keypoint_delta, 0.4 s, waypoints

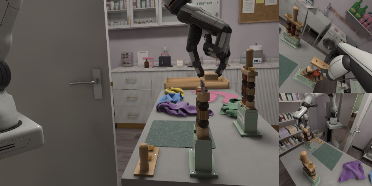R 201 86 695, 0 100 -1, 98 0 -18, 13, tips 22 44 176, 21 93 178, 10 64 90, -14 61 80, -32 59 73. Base. Camera 1187, -1 20 98, 100 5 0

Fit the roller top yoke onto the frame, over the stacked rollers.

R479503503513500498487500502t501517495i502483495m500500500r500500500l501500500 B500500500
